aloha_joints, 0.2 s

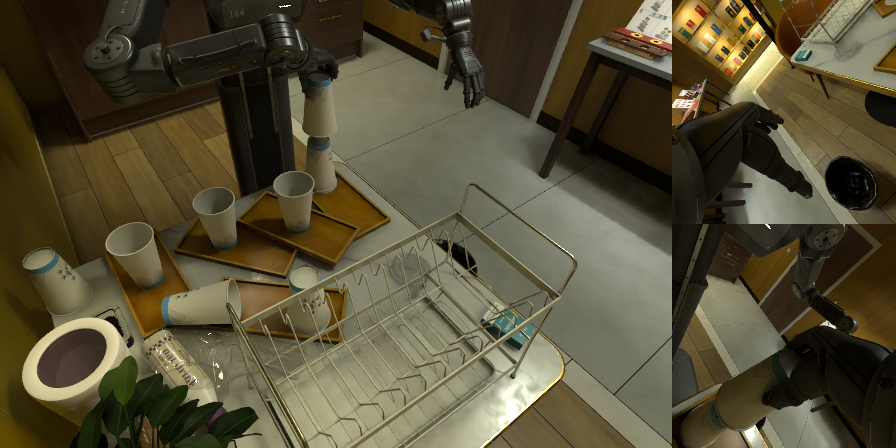R joints 68 29 -76 111 112 -65 -53, 333 47 1047, -13 20 -97, -57 79 24, 53, tips 12 5 105, 17 70 106, 3 72 105, -10 68 102, -23 68 92. L joints -33 53 31 124 53 -65 12, 384 420 959, 0 0 -100, -100 0 0, 81, tips 13 10 103, 18 -89 104, 3 -89 105, -11 -90 102, -24 -88 86. Torso joints 796. Base. Camera 1171 -278 1509, -64 29 -71, 41 91 0
[-0.573, 0.924, 0.541, 2.172, 0.923, -1.127, 0.218, 1.00, 0.013, 0.010, 0.103, 0.018, -0.089, 0.104, 0.003, -0.089, 0.105, -0.011, -0.090, 0.102, -0.024, -0.088, 0.086, 1.187, 0.508, -1.324, 1.940, 1.949, -1.142, -0.930, 0.66, 0.012, 0.005, 0.105, 0.017, 0.070, 0.106, 0.003, 0.072, 0.105, -0.010, 0.068, 0.102, -0.023, 0.068, 0.092, 0.796, 0.000, 0.000, 0.000]

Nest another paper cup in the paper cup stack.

[-0.574, 0.922, 0.538, 2.170, 0.920, -1.123, 0.216, 1.00, 0.013, 0.010, 0.103, 0.018, -0.089, 0.104, 0.003, -0.089, 0.105, -0.011, -0.090, 0.102, -0.024, -0.088, 0.086, 1.164, 0.506, -1.355, 1.926, 1.938, -1.125, -0.968, 0.48, 0.012, 0.008, 0.105, 0.018, 0.069, 0.106, 0.003, 0.069, 0.105, -0.010, 0.068, 0.102, -0.023, 0.068, 0.092, 0.797, 0.000, 0.000, 0.000]
